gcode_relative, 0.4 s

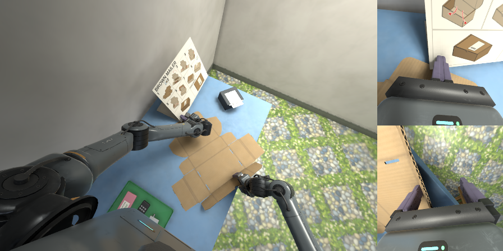R 345 -232 812, 3 5 -100, -46 -88 -6, 94. L 525 250 836, 20 80 -56, 97 -23 1, 0. Base. Camera 210 27 1673, 32 18 -93, 49 -87 0

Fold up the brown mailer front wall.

T2 G91 G1 X0.0 Y0.0 Z0.0 A0.0 B0.0 C0.0 S0.2
